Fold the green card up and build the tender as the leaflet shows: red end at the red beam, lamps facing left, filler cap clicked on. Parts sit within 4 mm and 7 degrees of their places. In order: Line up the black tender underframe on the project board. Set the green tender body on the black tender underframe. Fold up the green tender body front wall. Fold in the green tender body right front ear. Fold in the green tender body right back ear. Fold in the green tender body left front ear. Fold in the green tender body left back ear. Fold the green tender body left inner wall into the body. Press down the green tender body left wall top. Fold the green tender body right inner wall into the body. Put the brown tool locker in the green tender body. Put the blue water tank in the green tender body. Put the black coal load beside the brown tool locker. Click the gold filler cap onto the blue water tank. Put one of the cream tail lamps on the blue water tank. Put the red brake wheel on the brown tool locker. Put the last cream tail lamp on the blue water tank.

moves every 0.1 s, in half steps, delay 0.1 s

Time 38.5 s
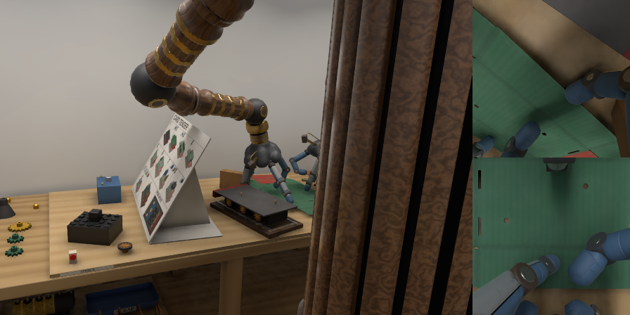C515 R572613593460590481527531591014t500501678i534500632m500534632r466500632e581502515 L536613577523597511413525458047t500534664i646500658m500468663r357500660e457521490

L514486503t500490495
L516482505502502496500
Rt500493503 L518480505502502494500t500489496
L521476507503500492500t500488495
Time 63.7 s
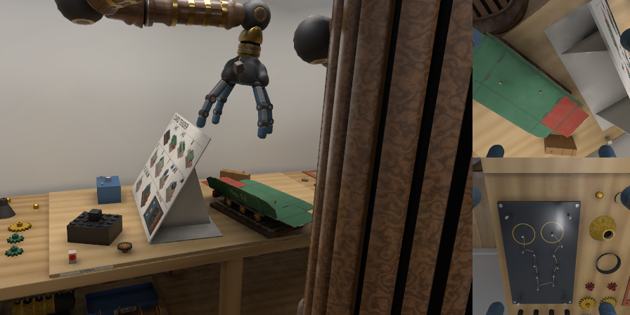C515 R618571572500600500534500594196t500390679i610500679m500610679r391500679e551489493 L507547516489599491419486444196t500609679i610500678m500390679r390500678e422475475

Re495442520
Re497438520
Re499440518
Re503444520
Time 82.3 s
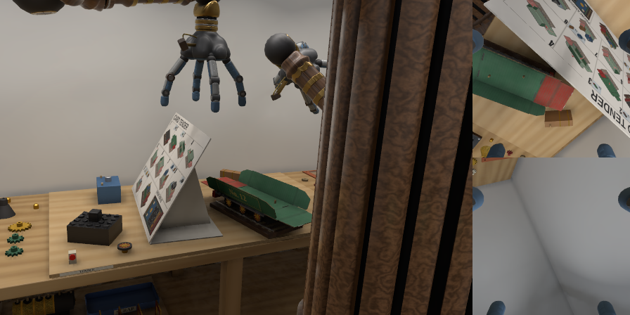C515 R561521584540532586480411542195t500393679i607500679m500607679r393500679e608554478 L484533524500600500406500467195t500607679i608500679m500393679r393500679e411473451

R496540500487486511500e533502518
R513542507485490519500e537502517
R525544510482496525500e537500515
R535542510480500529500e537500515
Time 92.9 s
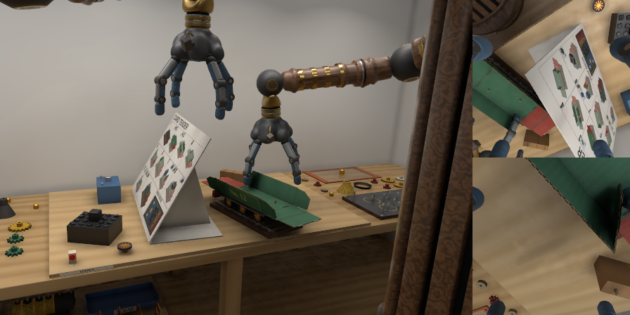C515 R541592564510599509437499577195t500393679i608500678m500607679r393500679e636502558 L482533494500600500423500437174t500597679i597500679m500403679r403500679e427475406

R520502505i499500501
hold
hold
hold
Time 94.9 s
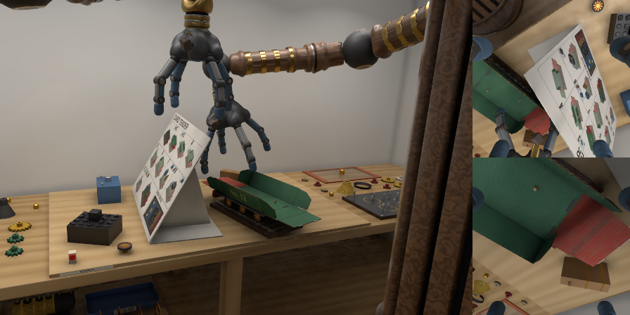C515 R505579550526596511458501591195t500393679i607500679m500607679r393500679e590495545 L481533494500600500423500437174t500597679i597500679m500403679r403500679e427474406

R511550507e499524488
R519538515e508518497
R528520522
R534500528
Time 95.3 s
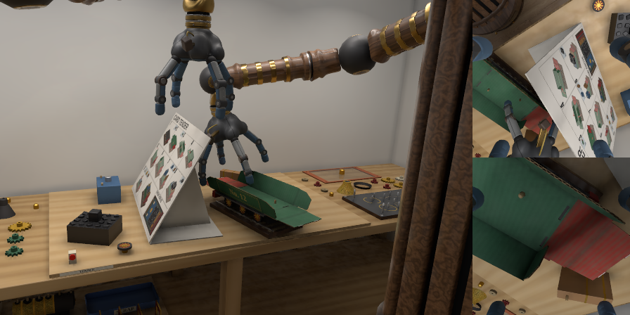C515 R508589553526596511459500591195t500393679i607500679m500607679r393500679e593498545 L482533494500600500423500437174t500597679i597500679m500403679r403500679e427475406

R540490527
R544490521
R547490511
R550492498e539498519
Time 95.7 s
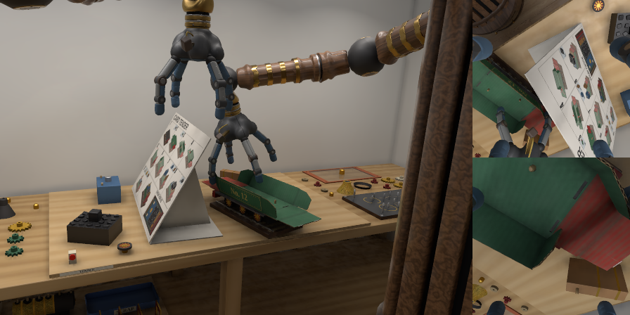C515 R516588558525596511458500591195t500393679i608500679m500607679r393500679e602499550 L481533494500600500423500437174t500597679i597500679m500403679r403500679e427475406

R547494487
R542496475
R534500466
R525500458i498500500
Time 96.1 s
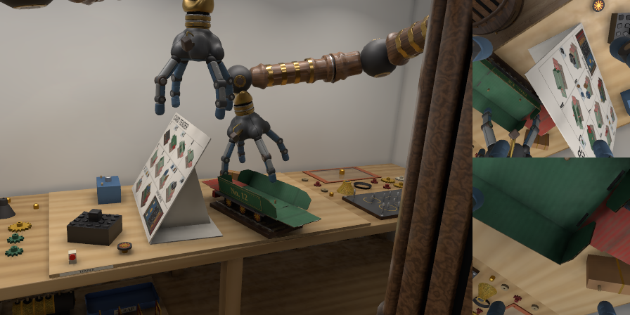C515 R526587553525596512459500591195t500393679i608500679m500607679r393500679e611500553 L482533494500600500423500437174t500597679i597500679m500403679r403500679e427475406

R513502455
R503504454e487506493
R495504458
R494502468
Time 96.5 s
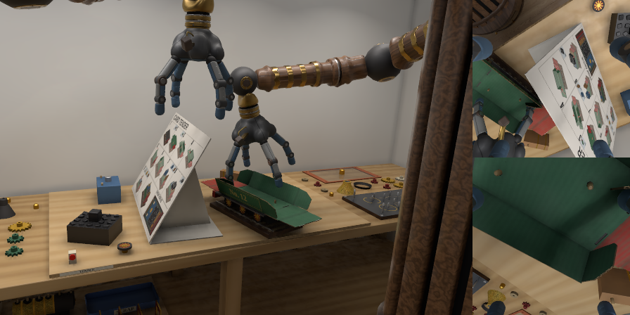C515 R527588545525596512459500591195t500393679i606501679m500607679r393500679e611502552 L481533494500600500423500437174t500597679i597500679m500403679r403500679e427475406

R509498489i501499500
R531492508i502499499
R541488519
R542484521i501500500
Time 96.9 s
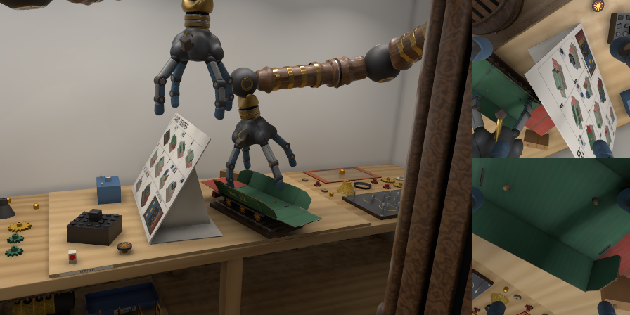C515 R531587544525596512459500591195t500393679i606500679m500607679r393500679e615503553 L481533494500600500423500437174t500597679i597500679m500403679r403500679e427475406

R531470516e525482516
R523458506
R522452494498496498500 L502500498500498500500
R529458480494490498500e515464519
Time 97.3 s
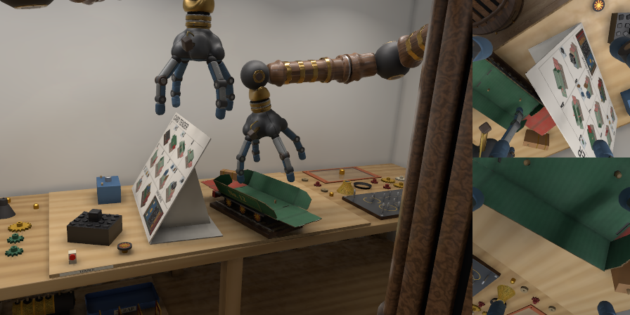C515 R536579546525596511457501590195t500393679i607500679m500607679r393500679e621499557 L481533494500600500423500436174t500597679i597500679m500403679r403500679e427475406

R548474465490480499500e528456524
R569490453486474497500e545478519
R578500446482470495500e557502510
R580502442480468495500e559510506 L504496498
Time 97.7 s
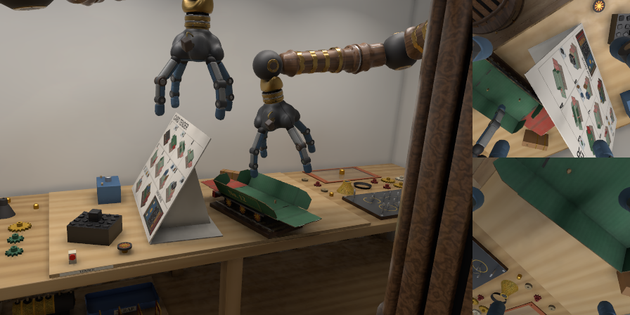C515 R549576536525597507441509580195t500393679i607500679m500607679r393500679e631494561 L482533494500600500423500436174t500597679i597500679m500403679r403500679e427475406

R580502442480468497500e558508504
R578500440482470497500e558508504
R578500442482470497500e556508502
R578502442480470497500e558508500
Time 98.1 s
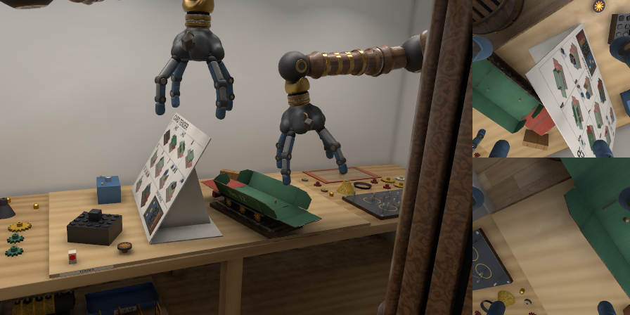C515 R566576523525597500424519562195t500393679i607500679m500607679r393500679e645496562 L482533494500600500423500436174t500597679i597500679m500403679r403500679e427475405

R580502442480470499500e560506498
R578502442482470499500
R569506449484472499500
R555516458486478499500
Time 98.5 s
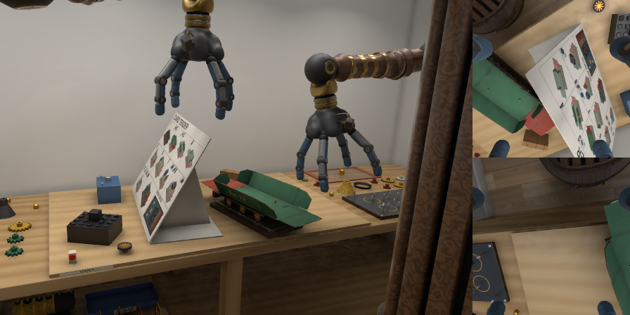C515 R580577512525597494413525543195t500393679i607500679m500607679r393500679e657497561 L482533494500600500423500436174t500597679i597500679m500403679r403500679e427475405

R534536473492488501500
R511550487496494500500
R497550490
R489542485
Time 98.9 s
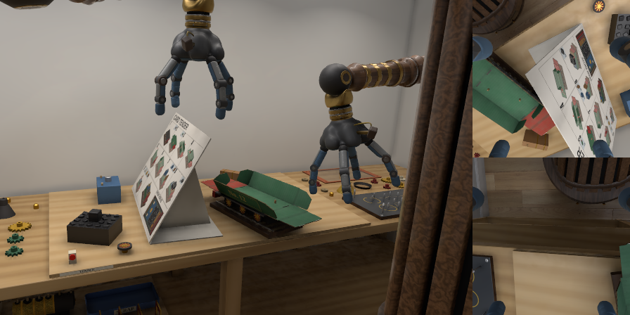C515 R586586507526596491410527533195t500393679i607500679m500607679r393500679e660502558 L482533494500600500423500436174t500597679i597500679m500403679r403500679e427475406

R478522475e466516494
R470504468e454512497
R464492469
R462490473
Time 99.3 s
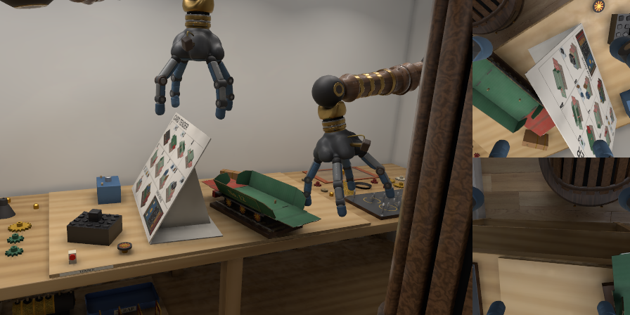C515 R580589502526596491410528534195t500393679i607500679m500607679r393500679e651506557 L482533494500600500423500436174t500597679i597500679m500403679r403500679e427475406

R459490485
R458492497m500501499
R457494511
R461496521
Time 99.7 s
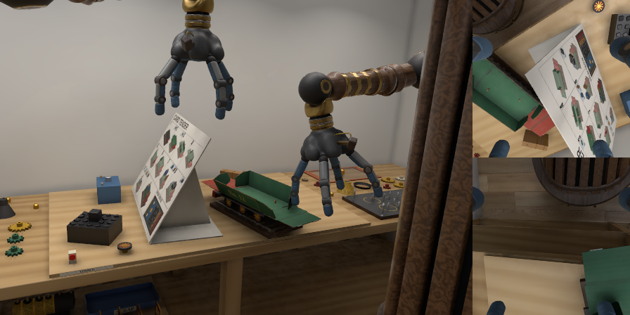C515 R570587500526596491410528533194t500393679i607500679m500606679r393500679e641507557 L481533494500600500423500436174t500597679i597500679m500403679r403500679e427475406

R468498532
R479500540e490486505
R491502545e505484508
R501504546e515488507
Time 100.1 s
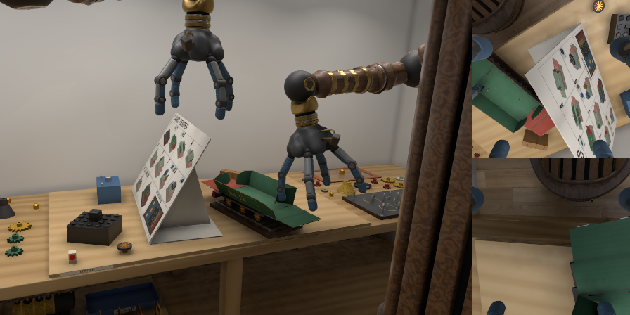C515 R563587509526596490410528533195t500393679i607500679m500607679r393500679e639504558 L481533494500600500423500436174t500597679i597500679m500403679r403500679e427475406

R511504541e521490507
R514504531m500501500
R511502515
Rm500501500
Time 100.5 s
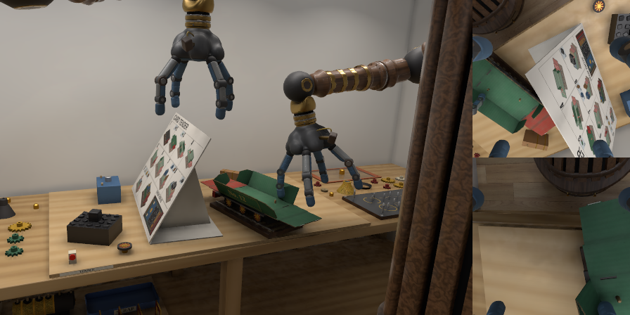C515 R565589516526596490410527533196t500393679i607500679m500608679r393500679e643503559 L482533494500600500423500436174t500597679i597500679m500403679r403500679e427475406

R502498500
hold
Rm500499500
hold
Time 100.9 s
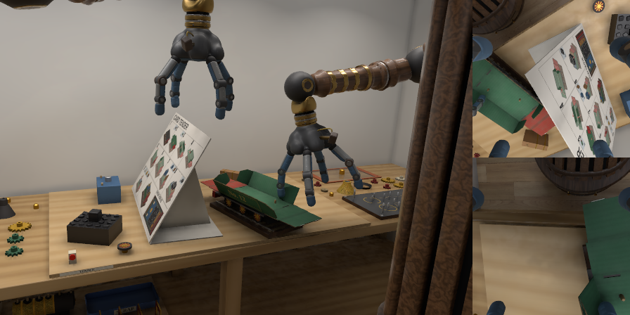C515 R565588516526596491410527533196t500393679i607500679m501608679r393500679e643502559 L482533494500600500423500436174t500597679i597500679m500403679r403500679e427475406

R504500498
hold
R502500498m499499500
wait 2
Rm499500501
R494496494
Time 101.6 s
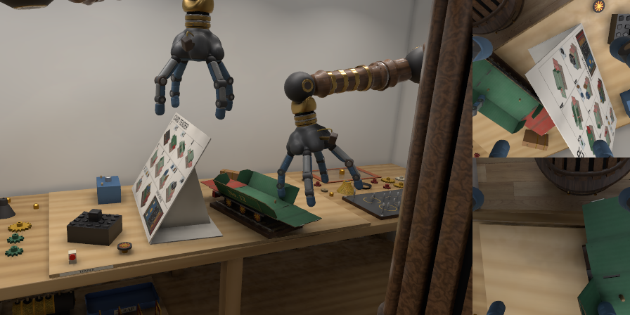C515 R565589516526596491410527533195t500393679i607500679m500607679r393500679e643503559 L482533494500600500423500436174t500597679i597500679m500403679r403500679e427475406

R479492485
R469490480
R462490479m501500500
R469478480
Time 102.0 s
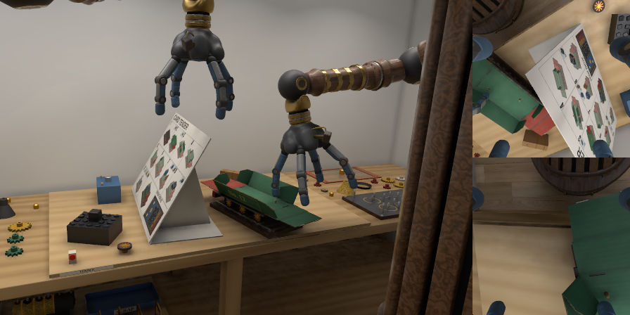C515 R557586512526596490410528533195t500393679i607500679m500607679r393500679e636503558 L481533494500600500423500436174t500597679i597500679m500403679r403500679e427475406

R481460485
R491454485500498502500e482478507
R498460472500494504500
R496476448501486508500 L504498500
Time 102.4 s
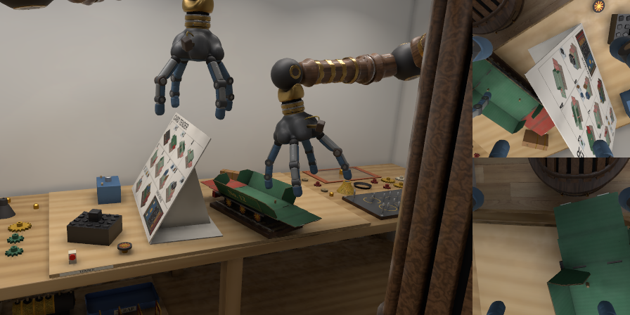C515 R555578508525597491409526532195t500393679i607500679m500607679r393500679e631500558 L482533494500600500423500436174t500597679i597500679m500403679r403500679e427475406

R494496420501478512500
R493512404503474514500
R491516404503474514500e453516481
R495526424503480510500e461514483
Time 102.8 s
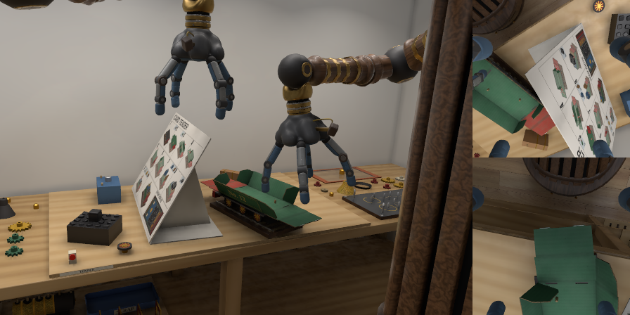C515 R552580489517599497403517515195t500393679i607500679m500607679r393500679e623503555 L481533494500600500423500436174t500597679i597500679m500403679r403500679e427475406

R501542458500488506500e483520485
R507554483
R512554501
R519540511500500502500
